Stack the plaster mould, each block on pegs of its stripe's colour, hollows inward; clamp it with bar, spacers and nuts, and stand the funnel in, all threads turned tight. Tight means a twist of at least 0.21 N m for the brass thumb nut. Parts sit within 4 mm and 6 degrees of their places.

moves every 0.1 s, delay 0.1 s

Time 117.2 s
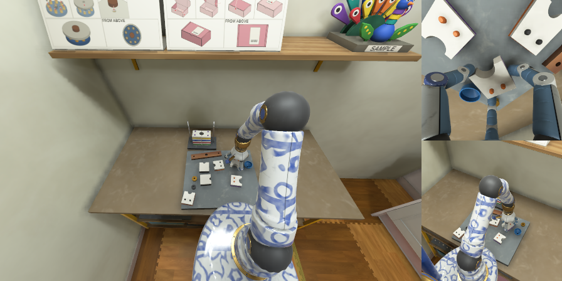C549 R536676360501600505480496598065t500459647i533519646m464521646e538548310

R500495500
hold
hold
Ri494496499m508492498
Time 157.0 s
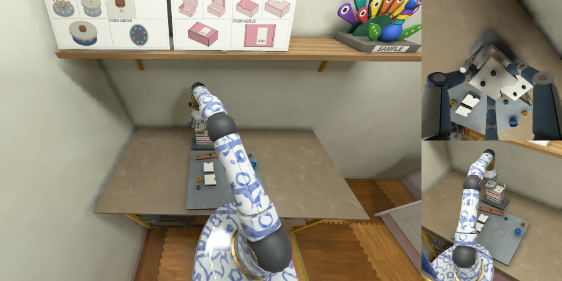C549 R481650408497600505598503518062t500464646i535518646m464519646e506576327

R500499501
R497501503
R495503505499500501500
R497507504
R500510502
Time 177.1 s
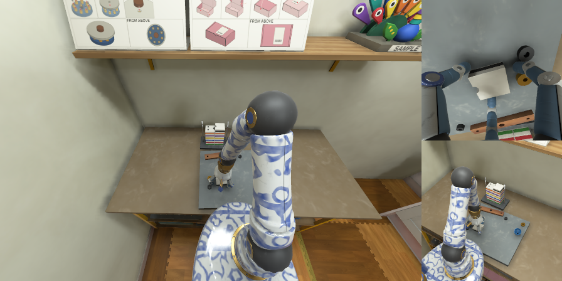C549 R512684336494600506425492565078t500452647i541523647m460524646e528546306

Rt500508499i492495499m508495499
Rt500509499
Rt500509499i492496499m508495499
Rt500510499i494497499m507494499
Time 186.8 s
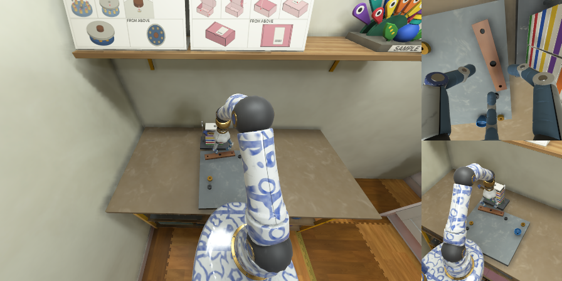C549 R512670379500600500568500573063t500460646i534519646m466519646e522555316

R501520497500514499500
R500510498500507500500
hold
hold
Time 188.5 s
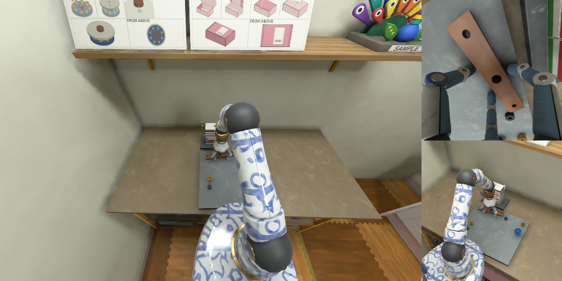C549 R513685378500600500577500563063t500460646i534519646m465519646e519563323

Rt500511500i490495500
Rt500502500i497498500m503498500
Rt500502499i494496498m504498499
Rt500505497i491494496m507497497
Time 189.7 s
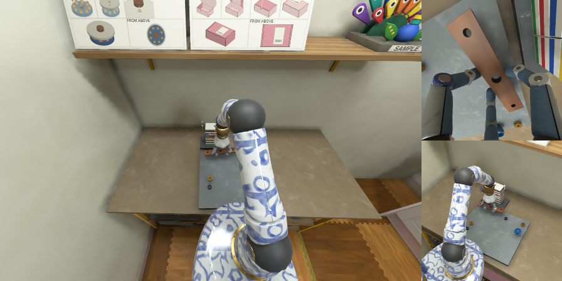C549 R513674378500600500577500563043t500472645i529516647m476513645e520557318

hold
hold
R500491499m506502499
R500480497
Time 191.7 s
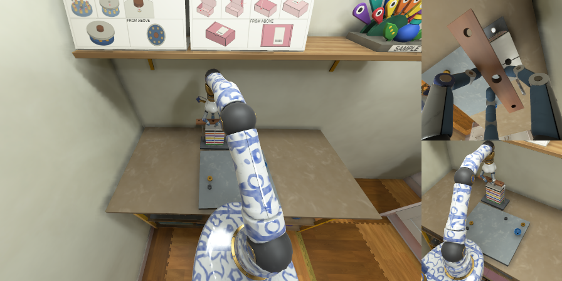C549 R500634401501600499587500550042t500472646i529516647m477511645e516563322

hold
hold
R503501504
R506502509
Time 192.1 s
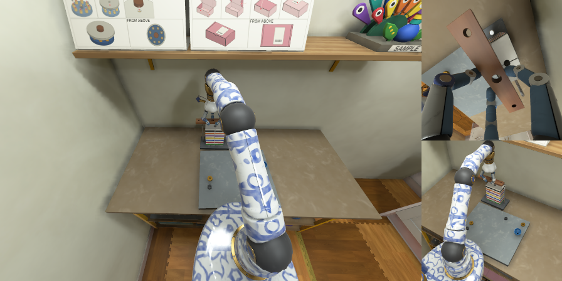C549 R500634402500600500587500550042t500472646i529516647m477512645e516563322

R508503513
R508503514
R507504511i489492496m506503498
R504505506
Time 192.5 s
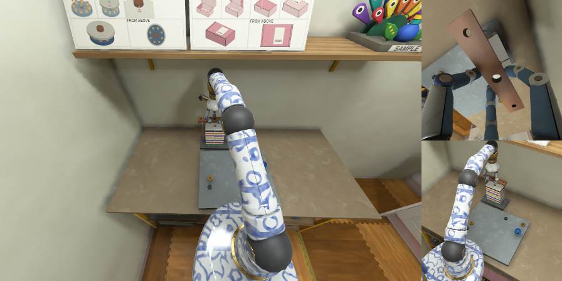C549 R503636408500600500587500550042t500472646i529516647m477512645e518570327

R502505503
R501505501i487494496m504498499
R500507500
R500507500
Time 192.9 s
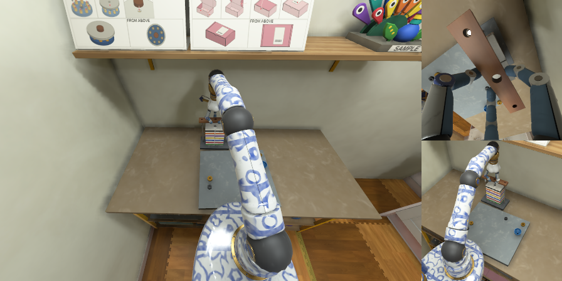C549 R504638408500600500587500550042t500473646i529517647m477511645e518571328

R500504500
Ri489493497m505501499
hold
hold
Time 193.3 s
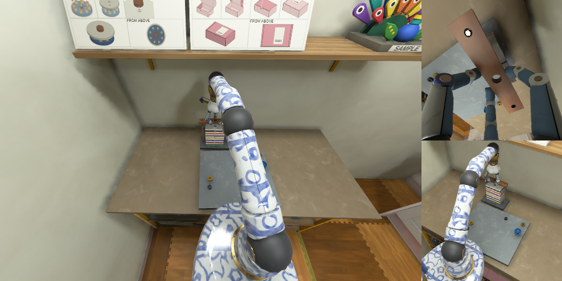C549 R504640408500600500587500550042t500473646i529517647m477511645e518571328

R500506500
R500512500i489492496m506502499
R500516499
R500517499
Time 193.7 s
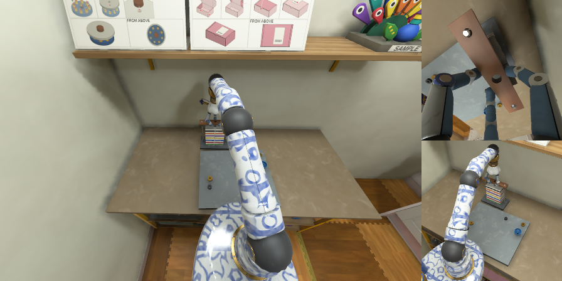C549 R504643408500600500587500550042t500473646i529517647m477511645e518571329

R500514500
R500509500
R500504500
hold
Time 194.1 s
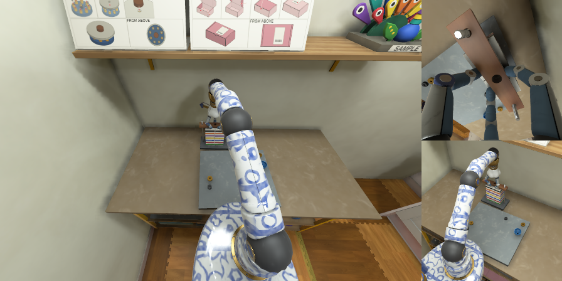C549 R504648408500600500587500550042t500473646i529516647m477511645e517572329

hold
Rt500502499i495496498m503501499
Rt500501500i500500501m501500500
Rt500499500i501500500m499501500
Rt500498500i501501500m498501500
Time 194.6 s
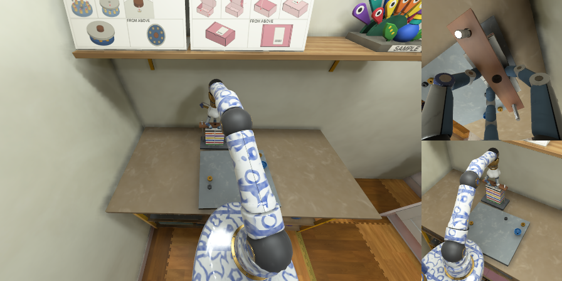C549 R504648409500600500587500550043t500472646i530517647m477511645e517572329

Rt500497500i502501500m498502500
Rt500497500i503501500m498502500
Rt500490501i508504501m491507501
Ri508505500m491507501
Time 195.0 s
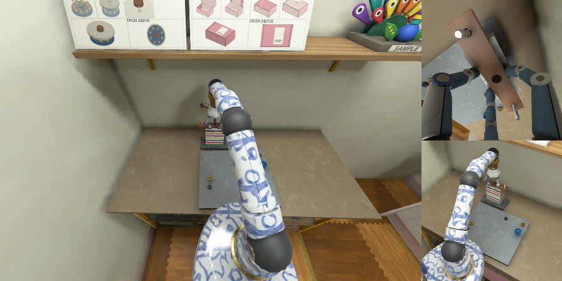C549 R504648409500600500587500550050t500467646i531518646m473514645e517572329

Ri508505500m493506501
Rt500496500i506504500
Ri499500500
Rt500497500i496498500
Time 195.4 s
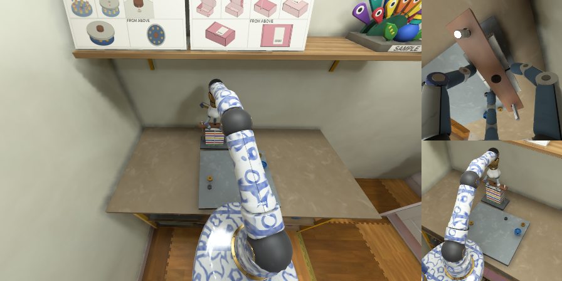C549 R504648409500600500587500550065t500461646i539522646m467518646e517572329

Rm499502501
Rt500498501m498502501
hold
R500496500t500500501m498502501
R500487500m498502501
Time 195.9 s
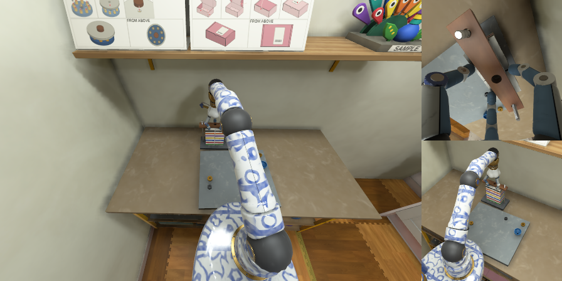C549 R504648409500600500587500550064t500459647i535520646m466519646e517572329

R504475497t500506500i495497500m505497500
R511465492t500512499i491494500m511494499
R522468483t500513499i490494500m511493499
R534481474t500512500i490494500m510494500
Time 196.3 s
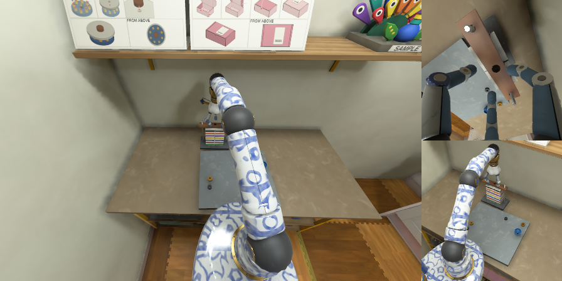C549 R506639407500600500586500550055t500464647i531518647m469518647e519568327

R542493468500499500500t500503499i496498499m504498499
R545498466t500501500i499500500m501499500
R544505467t500501500i499500500m501499500
R542515469t500506499i495497499m505497499
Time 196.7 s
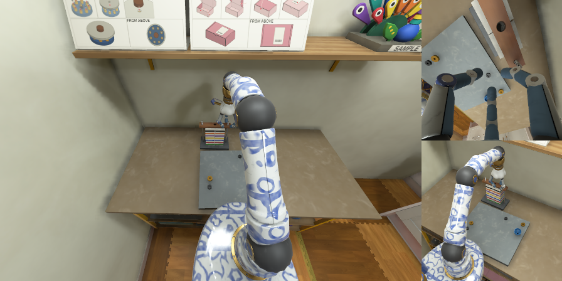C549 R522634395500600501586500551037t500473646i523513646m478513646e526553315

R536527473t500501500i499499500m501499500
R529539478499499500500t500501500i498499500m502499500
R520547485t500499501i500500501m499501501
R514552490
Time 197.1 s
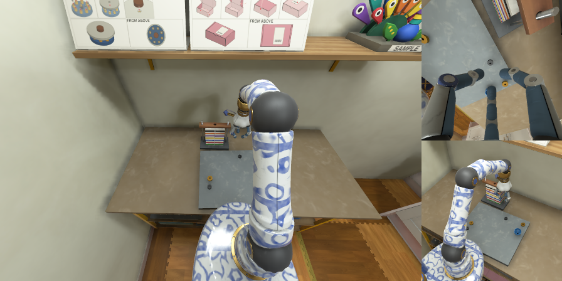C549 R538645383500600501586500551032t500476646i521512646m480512646e531548309

R510553492
R508550493
R508542495
R506530497
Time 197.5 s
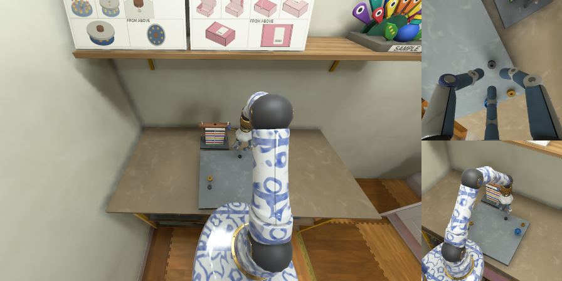C549 R543669379500600500586500552032t500476647i521512647m479512647e534555318

R503518497
hold
R500501500
hold
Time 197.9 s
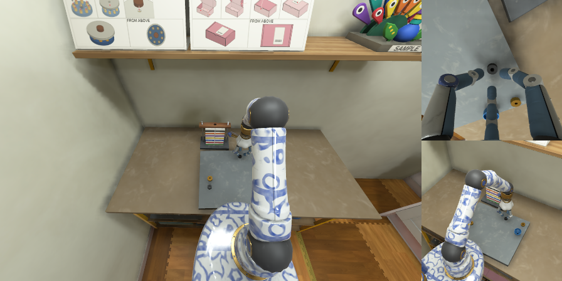C549 R544676378500600500586500552032t500476647i521512647m479512647e534557320

hold
R500506500500499500500
R500513501
R500517501
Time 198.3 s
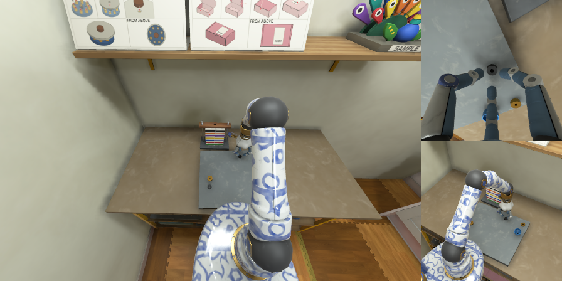C549 R544678378500600500585500552032t500476647i521512647m479512647e534557321

R500517500
R500515500
R500512500
R500507500
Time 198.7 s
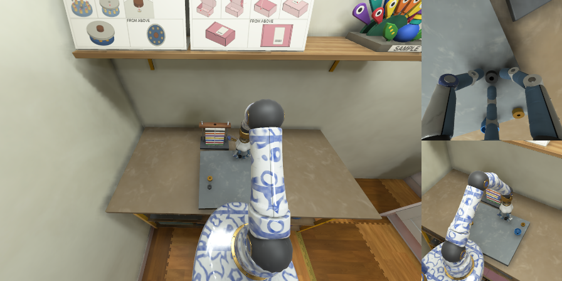C549 R544685379500600500585500552032t500476647i521512647m479512647e535562325

hold
Rt500505500i495497500m504497500
hold
Rt500506500m505497500
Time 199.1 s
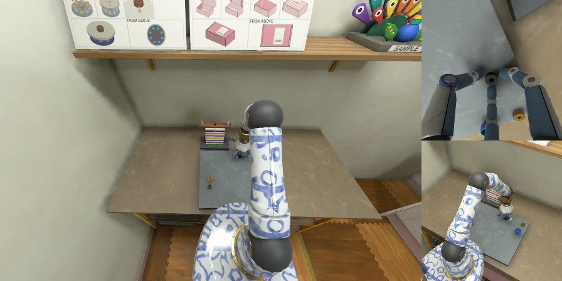C549 R544685379500600500585500552030t500477647i519511647m480512647e535562325

Rt500507500i495497500m505497500
Rt500504499i497498499m503498499
Rt500508496i492496496m507496496
R502503501t500509495i491495495m509495495
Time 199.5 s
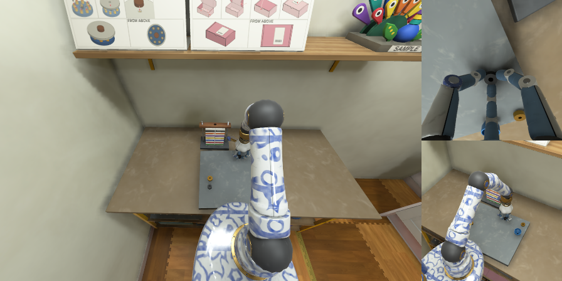C549 R544685379499600500585501552021t500479648i515508647m484509647e535562325

Rm508496496
R501498500t500508498
R501492500t500507498
R500484500
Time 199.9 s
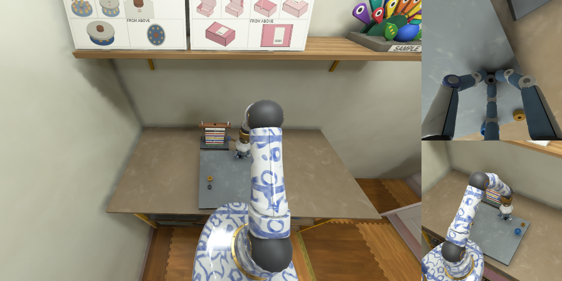C549 R544685378500600500585500552018t500482647i514508646m485509646e535562324

R500478500
R500478500
R500482500t500505498i494498498m505497498
R500489500
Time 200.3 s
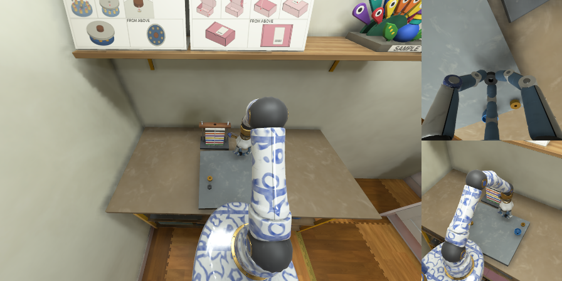C549 R544676379500600500585500552018t500482647i514508646m485509646e534558321

R500495500
Rt500504498m506496497
hold
hold
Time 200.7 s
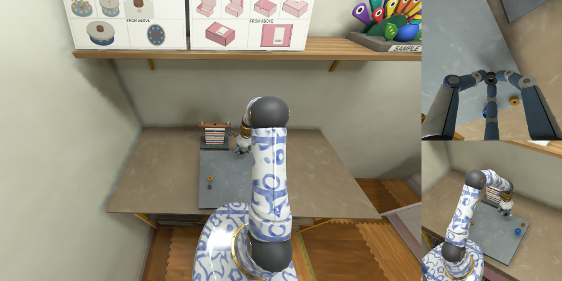C549 R544674379500600500585500552019t500481647i514508646m485509646e534556319

R500491501
R499480503
R497466504
R496456505
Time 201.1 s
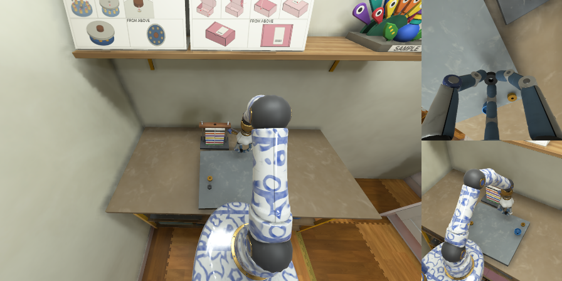C549 R544669379500600500585500552019t500481647i514508646m485509646e534555318

R496449507500501500500
R495448509t500505498i493497496m508496496
R492450515t500506498i492496496
R487455523499501500500m509495496
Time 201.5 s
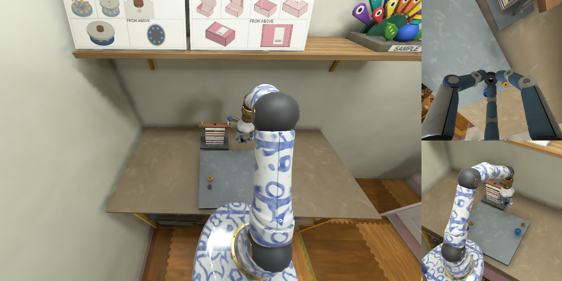C549 R542647383500600501586500552019t500481647i514508646m485509646e533549311

R482467533
R478478540500501500500i492496496
R476490542500501500500
R477497540500501500500
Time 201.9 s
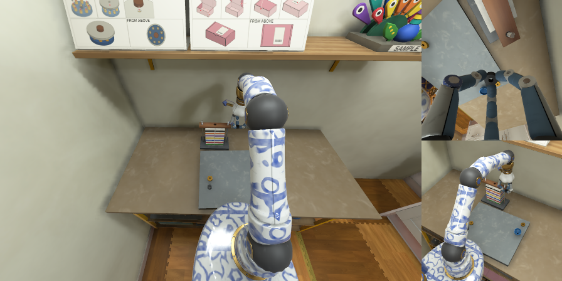C549 R534634397500600500586500551019t500481647i514508646m485509646e531553316

R482501531
R488502521
R494501510
R498501504
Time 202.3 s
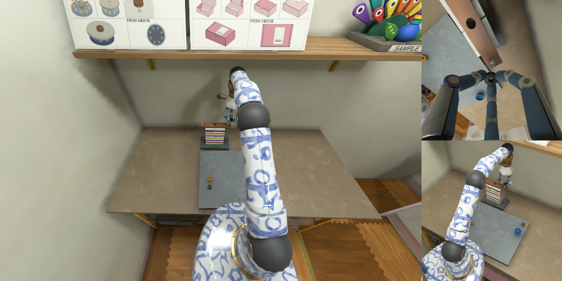C549 R527634409500600499587500550019t500481647i514508646m485509646e528566327

hold
hold
R496502503501501500500
R493505505
R493507505500501500500
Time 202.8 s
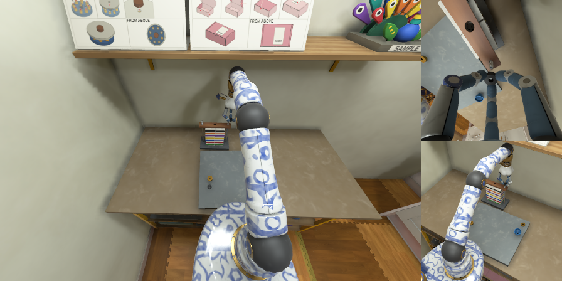C549 R526634410500600500587500550019t500481647i514508646m485509646e528567328

R496507503
R498506501
R499505500
R500505500
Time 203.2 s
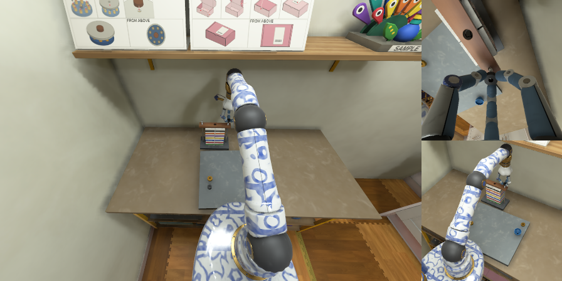C549 R524638411500600500587500549019t500481647i514508646m485509646e527570330

R500504500
R500502500
hold
hold
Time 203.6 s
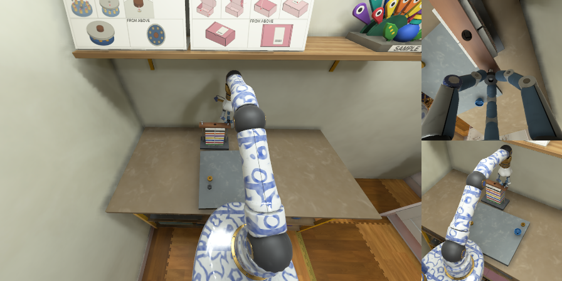C549 R524639411500600500587500549019t500481647i514508646m485509646e527570330

R501507500
R500514500
R500514500
R500510500t500505498i493498497m508496496
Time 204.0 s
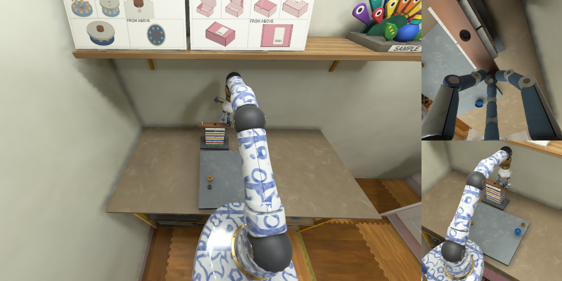C549 R524642411500600500587500549019t500481647i514508646m485509646e527571330

hold
R500501500
Ri492497496m509495495
Rt500505498i491497496
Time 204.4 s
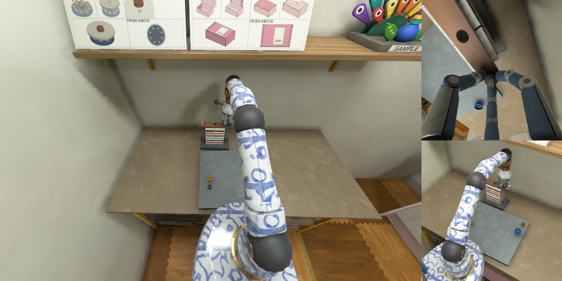C549 R524644411500600500587500549019t500482647i514508646m485509646e527571330

Rt500504499i493497498m507496497
Rt500501499i498499499m502499499
Rt500499500i501500500m499500500
Rt500498500i501501500m499501500
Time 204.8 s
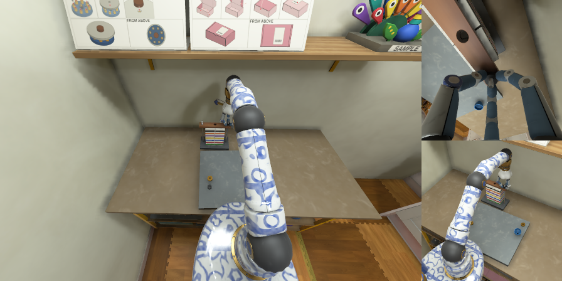C549 R524644411500600500587500549019t500482647i514509647m485509646e527571330

Rt500498500i502501500m498501500
Rt500497500i502501500m498501500
Rt500495500i503502499m496502500
Rt500494500m496502500
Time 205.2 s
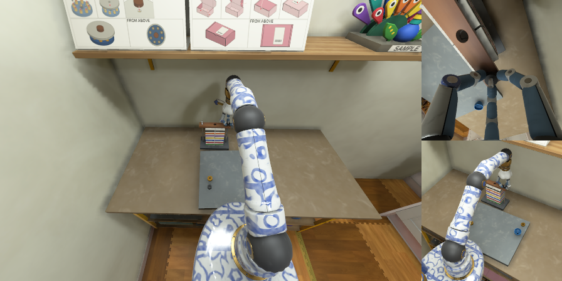C549 R524645411500600500587500549023t500480646i516510646m483510646e527571330

Rt500495501i502501500m496502500
Rt500496501m497502500
hold
R500501500m501500500
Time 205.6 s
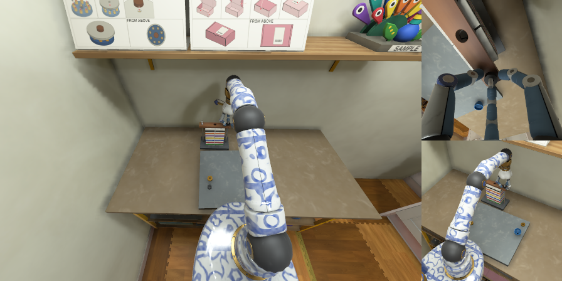C549 R524645411500600500587500549031t500476646i519511646m479512646e526571330

hold
Rt500498501
hold
R500499500t500498502
R500492500
R499483498
R497474490500501500500t500501499i501501500
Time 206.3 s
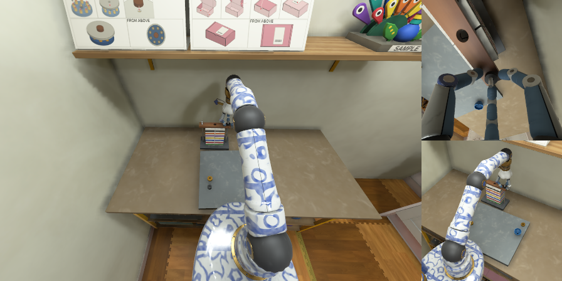C549 R524643411500600500587500549032t500474648i519511646m480512646e527571330

R493472479500503500500t500502499m499500501
R488482465500505500500t500502499i502501500
R484494454500507500500
R482503449499508500500
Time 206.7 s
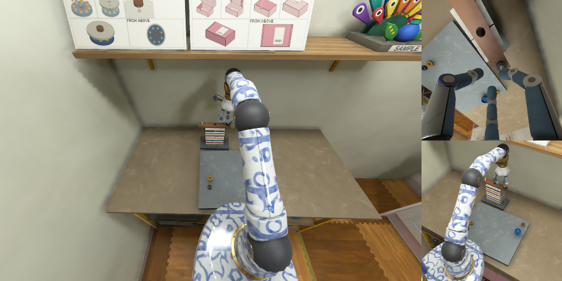C549 R521634403500600501589500545032t500475647i520512646m479512647e525560321

R483507448499508500500
R483513449499507500500
R484518451499507500500
R484525454499508500500
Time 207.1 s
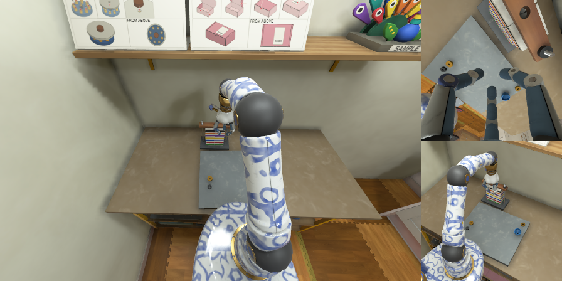C549 R514637381500600501594500535033t500476647i521512646m479512647e522546305

R485529457499508500500
R486531458499507500500
R486531459499507500500
R486532459500507500500
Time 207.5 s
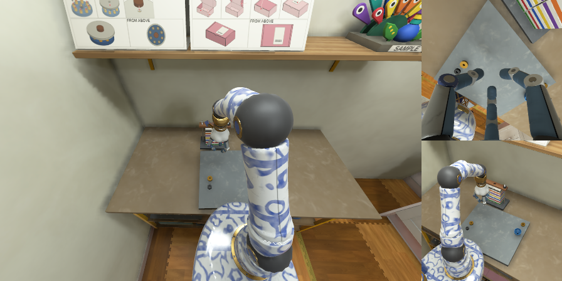C549 R508649362500600501597500524033t500476647i521512646m479512647e520541295

R486533459500507501500
R486532459499508501500
R486532459499508500500
R486531461500507500500
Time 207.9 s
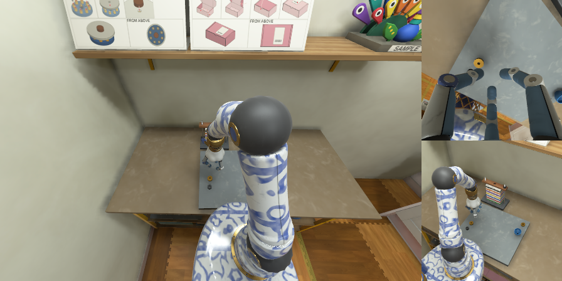C549 R502663344500600500599500513033t500476647i521512646m479512647e517540291

R487528464500506500500
R491521473500504500500
R494514482500503500500
R497506491
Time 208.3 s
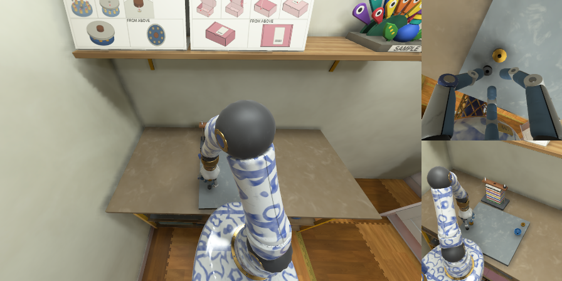C549 R497674330501600501600499505033t500476647i521512646m479512647e512541291

hold
hold
hold
R500507501
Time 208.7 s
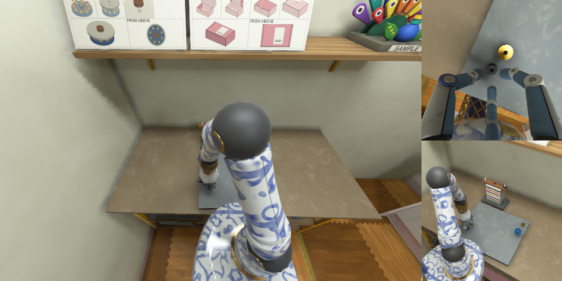C549 R496676327501600501600499503033t500476647i521512646m479512647e510542291

R501514500499500501500
R501517500
R501516500
R500515500
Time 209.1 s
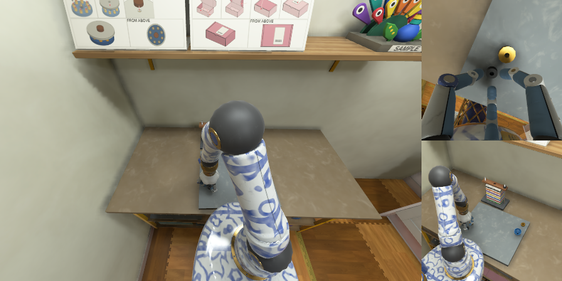C549 R497682327500600500600500503033t500476647i521512646m479512647e508545297

R500513500
R500507500
hold
Rt500505500i497498500m504498500
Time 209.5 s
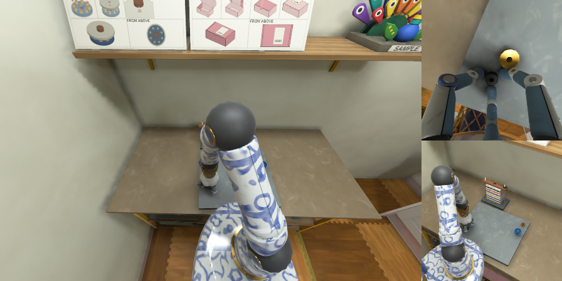C549 R496685328500600500600500503032t500476647i521512646m479512646e507547299

hold
Rt500505500i496498500
Rt500506499i496498500m504497500
Rt500506500
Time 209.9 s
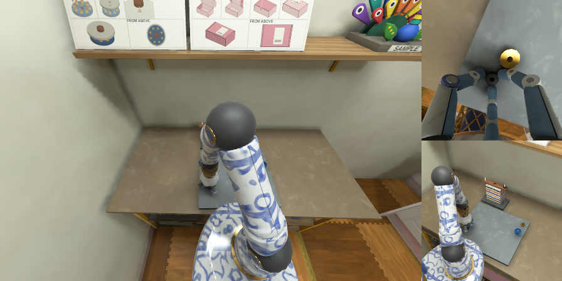C549 R496685327499600500600501503028t500478647i518510646m480513647e508547299

Ri496498501m504496500
Ri497498500m504497500
Rm505496500
Rt500502499m503497499
